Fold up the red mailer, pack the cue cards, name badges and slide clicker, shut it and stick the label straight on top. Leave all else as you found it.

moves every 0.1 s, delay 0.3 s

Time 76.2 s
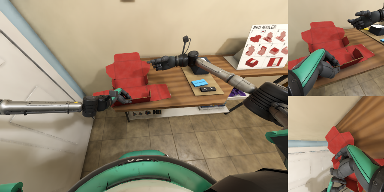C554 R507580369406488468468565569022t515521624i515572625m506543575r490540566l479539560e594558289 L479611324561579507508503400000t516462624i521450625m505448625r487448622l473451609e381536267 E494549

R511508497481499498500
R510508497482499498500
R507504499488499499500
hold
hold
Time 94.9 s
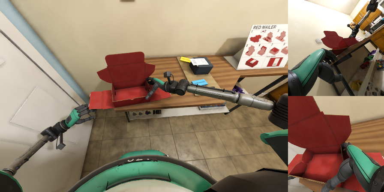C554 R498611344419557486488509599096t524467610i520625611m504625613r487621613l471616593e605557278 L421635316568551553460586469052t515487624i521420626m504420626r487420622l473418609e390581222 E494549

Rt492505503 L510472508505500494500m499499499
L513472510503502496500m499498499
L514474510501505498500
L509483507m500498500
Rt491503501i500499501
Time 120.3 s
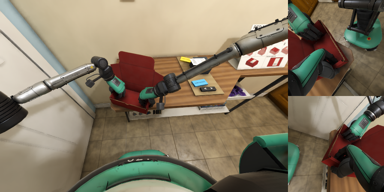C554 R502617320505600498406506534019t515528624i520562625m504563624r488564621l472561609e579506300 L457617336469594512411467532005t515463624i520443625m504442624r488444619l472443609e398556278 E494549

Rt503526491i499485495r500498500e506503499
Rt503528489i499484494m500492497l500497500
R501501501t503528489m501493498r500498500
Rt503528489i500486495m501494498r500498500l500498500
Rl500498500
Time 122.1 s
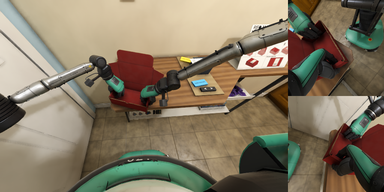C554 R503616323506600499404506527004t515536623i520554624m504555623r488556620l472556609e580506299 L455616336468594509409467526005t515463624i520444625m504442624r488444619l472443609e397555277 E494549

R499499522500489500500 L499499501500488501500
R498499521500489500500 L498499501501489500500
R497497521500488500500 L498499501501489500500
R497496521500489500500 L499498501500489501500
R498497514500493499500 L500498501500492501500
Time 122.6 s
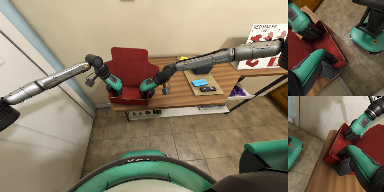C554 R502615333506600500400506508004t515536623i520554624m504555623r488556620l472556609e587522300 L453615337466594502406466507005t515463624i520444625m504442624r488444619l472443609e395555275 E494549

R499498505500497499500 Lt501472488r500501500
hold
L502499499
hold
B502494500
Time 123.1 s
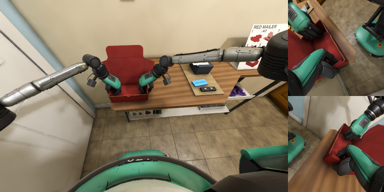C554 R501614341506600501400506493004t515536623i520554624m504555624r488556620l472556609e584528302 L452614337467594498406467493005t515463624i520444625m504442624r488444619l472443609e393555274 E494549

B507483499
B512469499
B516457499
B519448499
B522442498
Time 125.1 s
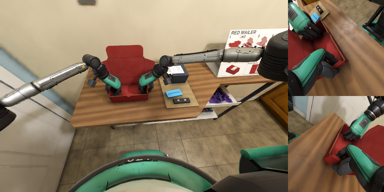C554 R501614341505600501400505492004t515536623i520554624m504555623r487555620l472556609e585528302 L452614337467594498406467493006t514463624i520444625m504442624r488443620l472443609e394555274 E494549

hold
R500500500
R500503500 L502502500
R500506500t502526488r501496498 L502505500
R500507500 L502507499
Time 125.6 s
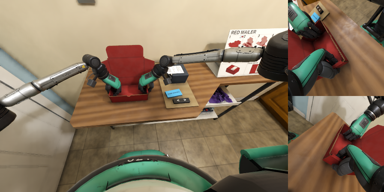C554 R501614341505600501400505492004t515536623i520554624m504555623r487555620l472556609e584528302 L452614337467594498406467493006t514463624i520444625m504442624r488443620l472443609e394555274 E494549

R500507500 L502506499
L502504499
R501501499 L502501500
hold
hold
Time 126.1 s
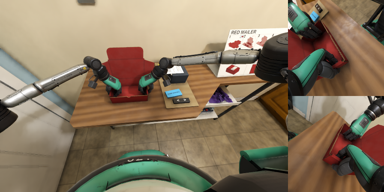C554 R501617341505600501400505492004t515536623i520554624m504555623r488555620l472556609e583530302 L452617337467594498406467493006t514463624i520444625m504442624r488443620l472443609e394555274 E494549

Rt501513496i500493498m500497499r500499499 Lt501485495i500510496r500501500
Rt500499500i500499500m500499500r500500501 Lt500499500i500501500m500501500r500501500
Ri500501500m500501500r500501500l500501500 Lt500501500i500499500m500499500r500499500l500499500
Rt500499500i500502500m500502500r500502500l500502500 Lt500501500i500498500m500498500r500498500l500498500
Rt500499500i500503500m500503500r500503500l500503500 Lt500501499i500498500m500497500r500497500l500497500
R501501500t500498500i500503500m500503500r500503500l500504500 Lt500501499i500497500m500496500r500496500l500496500
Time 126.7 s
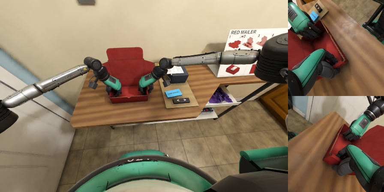C554 R501617341505600501400505492006t515534623i519555625m504555624r488556621l472556609e583530302 L452617337467594498406467493008t514465624i520443625m504442624r488443620l472443609e394556274 E494549

Rt500495500i500507500m500506500r500507501l501507500 Lt500506500i500493500m500494501r500494501l500493500
Ri501507500m500506501r500507501l500507500 Lt501507500m500496501l500492500
Rt500497501i501506501m500505502l500507500 Lt501505500i501496500r500496501
Rm500503501r500503500 Lt500501500
R500496500 L500498500r500498501
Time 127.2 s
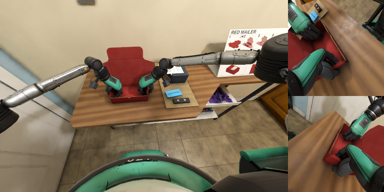C554 R501617341505600501400506492016t515530624i520561624m504561624r488562621l473563609e583530302 L452617337466594498406466493018t514470624i520437625m504436625r488437620l472436609e394556274 E494549

R500490500m500501500r500501500 L501494500
R500481500500500502500 L502492500
R500475501499500506500e512496494 L502491500
R499471502499500510500e515498492 L501489499500500497500
R499470503498500511500e514500492 L499486500501500491500
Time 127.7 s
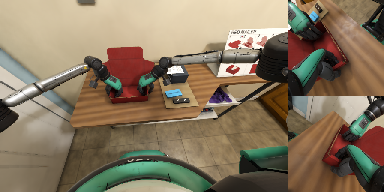C554 R501614341505600501400505492022t514528624i520565625m504565625r488566621l472568609e584530302 L453616337466594498406466493023t515472624i521434625m504435625r488434622l472432609e394555274 E494549

R499476502499500509500 L497485501501500487500
R499488501 L495485500501500485500
L496485500501500485500
R500500500 L496485500501500485500
L497485501501500485500
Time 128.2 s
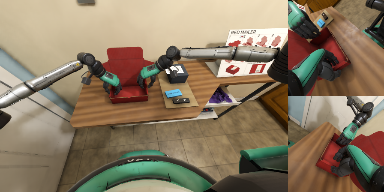C554 R500601342490599499401490492022t514528624i520565625m504565625r488566621l472568609e590529298 L453610338479598499402479493023t515472624i521434625m504435625r488434622l472432609e391554272 E494549

L497485501501499485500
L497488500501499488500
hold
L500499500500500498500
hold
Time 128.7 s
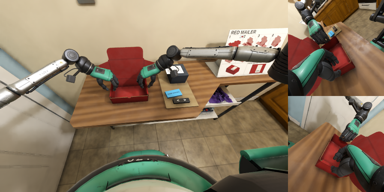C554 R500601342490599499401490492022t514528624i520565625m504565625r488566621l472568609e590529298 L452602338504600501400504492023t515472624i521434625m504435625r488434622l472432609e386555266 E494549

hold
hold
hold
R499500499 L500500498
hold
R500500499
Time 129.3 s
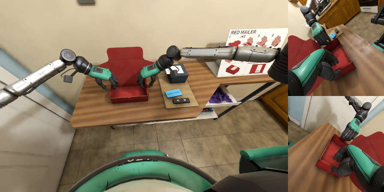C554 R500601342490599499401490493022t514528624i520565625m504565625r488566621l472568609e590529298 L452601338510600501401510492023t515472624i521434625m504435625r488434622l472432609e386555264 E494549

hold
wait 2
Lt500504502i499494502m500503498r500501499
Lt500516503i498481503m500515486r500511493l501505499
Lt501529501i496468500m501521469r502526473l505520488
Lt501532498i495468497m502517456r502524458l507530469
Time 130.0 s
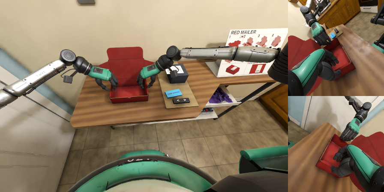C554 R500601342490599499401490492022t514528624i520565625m504565625r488566621l472568609e590529298 L452601338509600501401510492023t515472624i521434625m504435625r488434622l472432609e385555264 E494549

Lt500525496i496479496m502507468r502513455l505522458
Lt500514497m501500482l501508465
Lm500499493r500499492l500500483
Lr500500498l500499493
Ri501501500 Lr500500498
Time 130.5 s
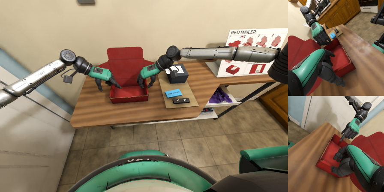C554 R500601342490599499401490493022t514528624i520565625m504565625r488566621l472568609e590529298 L452601338510600501401510492067t515509624i515396624m506457579r490461573l479463572e385555264 E494549

Rt500496501i500506501m500497498r500499500 Lr500500498
Rt500484502i498519502m501485486r501488493l501496499 Lr500500499
Rt501471501i496528501m502477467r501477476l505480488 Lr500499499
Rt501469498i495532497m502483456r502475457l508470469
Rt500475496i496522496m501493469r500488458l505477458
Rt500486497m501500485r501497472l501492464
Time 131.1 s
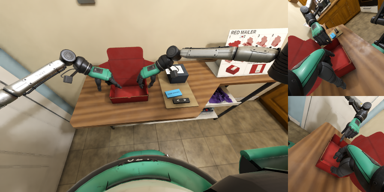C554 R500601342490599499401490493028t514523626i520573627m504560621r488563620l472567609e590529298 L452601338509600501401510492072t515512623i515395624m506456574r490461567l479461560e385555264 E494549

Rm500500495r500501488
Rm500501496r501500495l501501495
Rl501500498
R501508500t500509502i500490502r500500498 L500508500t500495501i500505501
R502526500499499500500t500512502i500484502r500500499 L499526500t500490502i500510502
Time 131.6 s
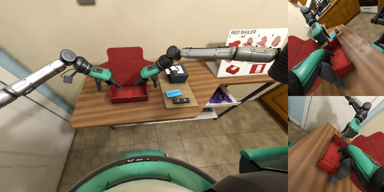C554 R500601342490599499401490493071t515488623i515605624m506543577r490540569l478539562e590529298 L452601338509600501401510492072t515512623i515395624m506456574r490460566l479461560e385555264 E494549

R503535500t500512501i500485501 L499535500t500488501i500511501
R502527500t500511500i500489500e497513501 L499527500t500487500i500513500
R500514500t500509500i500497500e499505500 L499514500t500490500i500511500
R501509499t500509500i500496500e499503500 L499509499t500489500i500512500
R502511500500500500500t500503500i500496500e499504500 L498511499t500487500i500512500
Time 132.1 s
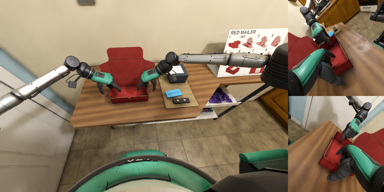C554 R501610342490599498401490492053t515499625i515590626m506544575r490540566l479539560e589534299 L452610338510600500401510492058t515503625i515404626m506456574r490460566l479461560e387558264 E494549

R502512500t500502500 L498513499499500500500t500489500i500512500
R503514500 L497514499t500490500i500511500
R504515500t501511499i501489499m500499503r500501498l500501498 L496516499t500491500i500505500
R504515500t501521497i502480497m500499501r500500497l500500497 L496516499t500500499i500503500
Rt499500500i500503500m500500504r500500501l500500501 Lt500490498i501514497m500501504r500500498l500500498
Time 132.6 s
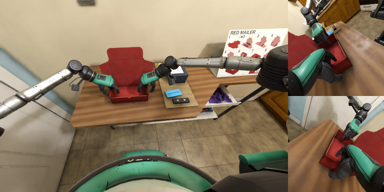C554 R500613343489599500401489492040t515509625i515583626m506544570r490540566l479539560e588535300 L452613339510599502401511492031t515485625i515423625m506455570r490460566l479461560e387560265 E494549

Rm500499506r500500502l500500501 Lt502479495i503524493m500502502r500500497l501500497
Rt499488501r500500502 Lt502475493i503526491m500501500r500500497
Rm500498509 Lt499505502i498489503m500502507r500500502l500500501
Rm500497509 Lt499510502i498481505m500504509r500500502
Rm500497510 Lt499512502i498478504m500504510
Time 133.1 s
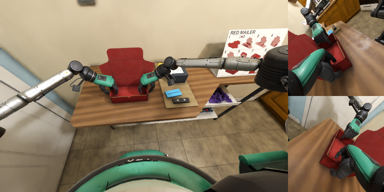C554 R500614343489599500401489491026t515519624i516575625m506546566r490540565l479539559e588536300 L453613339511599503401511492015t515475623i516436624m506454568r490460565l479461559e388560265 E494549

Rm500498511 Lt500505501i500493501m500503510
R504508499m500498511 L496509499t500501500i500501500m500502510
R503502499m500499511 L496503499t500498500m500501510
R502497499m500499511 L498497499m500501510
R501491499m500499510 L499491499m499499508
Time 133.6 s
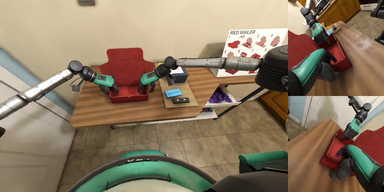C554 R500613343489599500401489492038t515511624i515583626m506545568r490540566l479539559e588536300 L453613339510599503401511492021t515478624i515427626m506456568r490460566l478461559e387560265 E494549

R503475497499502500500 L498476498499499499500
R508458495499505500500m500499501e517475490 L495460496498496497500m500500502
R516460495500511500500m500501494e522472485 L491461498496492494500m500500498
R521474497500516500500m500501492e523478482 L488474501493488492500m500500497
R523486501499519500500e523483480 L487485505492486491500m500500497
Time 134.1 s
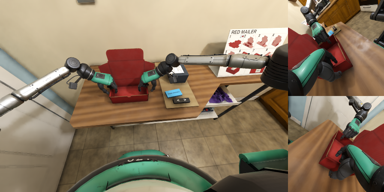C554 R501610342490599499401490492037t515510624i515583626m506542581r490540566l479539559e591532298 L452610337510600501401510492018t515477624i515430626m506458579r490460566l478461559e386558263 E494549

R523492503499519500500e519486482 L487491507492485490500m500500498
R523493503500519499500 L487493507492485490500m500500498
R523492502500519499500 L486493507492485491500
R524492501500519499500e518496480 L486493506493486491500
R523493501499519499500e518504480 L486493506493486491500m500499499e498502495
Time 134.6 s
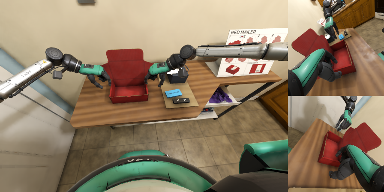C554 R511595341490599501403490520038t515510624i515583626m506543574r490540566l479539559e602521289 L447595338524597493407521470018t515477625i515430626m506457577r490460566l478461559e382554259 E494549

R515496501499513500500e512505486 L487493506492485490500e495496491
R506497501500505500500e504501495 L488493506492485490500e495494490
L486496506492485491500e495498490
L486494506493486491500
L486493506493486491500
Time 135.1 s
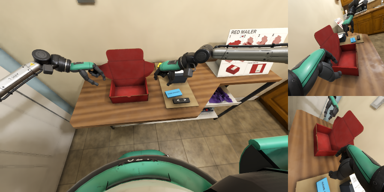C554 R522591342492600504413491549038t515510624i515583626m506543574r490540566l479539559e610519279 L441591341541591489421529446018t515477625i515430626m506457575r490460566l478461559e379553255 E494549

L487493505493485491500
R500500500 L488494505492485490500
L488493505492485490500
L487494506492485491500
L487494506493486491500
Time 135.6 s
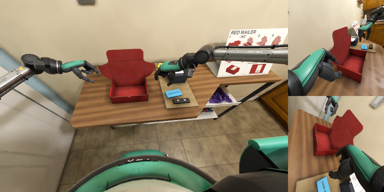C554 R523591342492600504414491550038t515510624i515583626m506543574r490540566l479539559e611520279 L434587345560579490447531421018t515477625i515430626m506456575r490460566l478461559e377552249 E494549

L487494505493486491500
L488493505493485491500
L488493505493485491500
L488494504493486491500
L492496503495491494500
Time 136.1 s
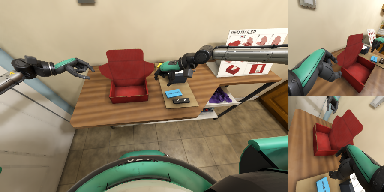C554 R523591342492600504414491550038t515510624i515583626m506543574r490540566l479539559e610520279 L428584348573568497472526408018t515477625i515430626m506456575r490460566l478461559e374550244 E494549

hold
hold
L500500500500500500500
R500500500500501500500t500497500i500503500
R502500504500507500500t500492500i500508500
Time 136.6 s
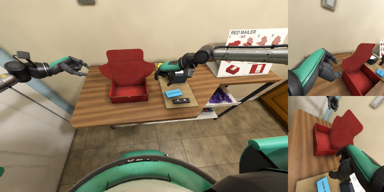C554 R523591342492600504414491550038t515510624i515583626m506543574r490540566l479539559e610520279 L424581351582558506496517402018t515477625i515430626m506456575r490460566l478461559e373548241 E494549

R505500510499514500500e500502500 Le500501500
R506500513499518499500e499502501
R507500513499519499500e497500503
R506500513499518499500
R506500513499518499500
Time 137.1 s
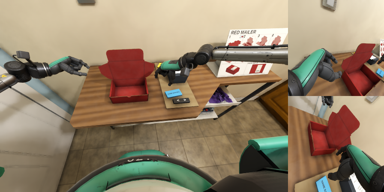C554 R524591345492600504421492561048t515504625i515590626m506543574r490540566l479539559e610520279 L424580351582558506496517402018t515477625i515430626m506456575r490460566l478461559e373548241 E494549

R506500513499519500500
R506500513499519500500
R506500513499519499500
R506499513499519499500
R506500513499519499500e492498509
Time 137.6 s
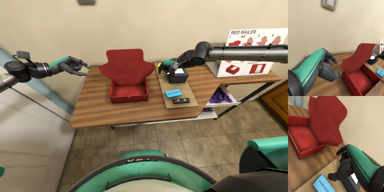C554 R527592351495600504443494582049t515502624i515591626m506543574r490540566l479539559e609520281 L424581351582558506496517402018t515477625i515430626m506456575r490460566l478461559e373548241 E494549

R506500513499518499500e490496510
R506500513499518499500e490496510
R506499513499519500500
R506501513499519500500
R506500514499518499500
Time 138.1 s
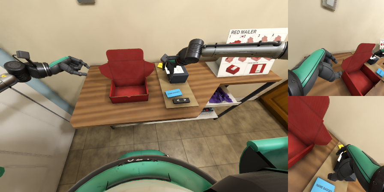C554 R531592359498600503476497597050t515502624i515591626m506543574r490540566l479539559e605519285 L424580351582558506496517402018t515477625i515430626m506456575r490460566l478461559e373548241 E494549

R506500514499518499500
R506500516499518499500
R507500521499518499500e482499514
R508500527499518499500e476498517
R509500538499516500500e472501519
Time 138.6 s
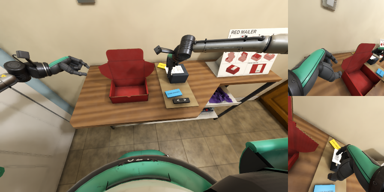C554 R534592366499600501510499599050t515502624i515591626m506543574r490540566l479539559e599519291 L424580351582558506496517402018t515477625i515430626m506456575r490460566l478461559e373548241 E494549

R509500547500514500500e469505519
R510501551500512500500e466510519
R509499550501510500500e463512519
R506499533501506499500e474508511
R503500513 L500500499
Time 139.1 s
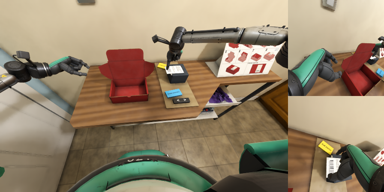C554 R538592385500600499538501592050t515502624i515591626m506543574r490540566l479539559e587519300 L424580351582558506496517402018t515477625i515430626m506456575r490460566l478461559e373548241 E494549

R501499501501500500500
hold
hold
hold
R500500501
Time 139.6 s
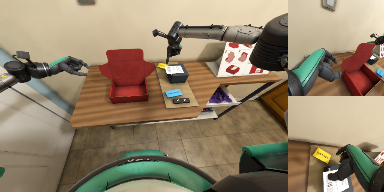C554 R540592396500600500545500589050t515502624i515591626m506543574r490540566l479539559e576523305 L424581351582558506496517402018t515477625i515430626m506456575r490460566l478461559e373548241 E494549

R500500501 L500500501
hold
hold
hold
B502500500
